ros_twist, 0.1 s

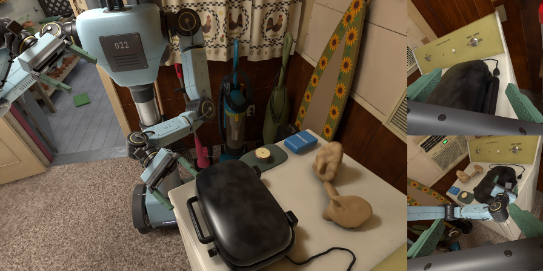R 328 -75 464, 23 82 -52, 88 -41 -25, 110. L 552 157 187, 74 62 -25, 38 -70 -61, 110. Camera 928 214 702, -76 4 -65, 11 99 -7

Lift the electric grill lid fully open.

right_twist: {linear: {x: 0.000, y: 0.000, z: 0.000}, angular: {x: 0.00, y: 0.00, z: 0.00}}
right_gripper: {position: 0.110}
left_twist: {linear: {x: -0.050, y: -0.095, z: -0.073}, angular: {x: 0.17, y: 0.76, z: 0.04}}
left_gripper: {position: 0.110}
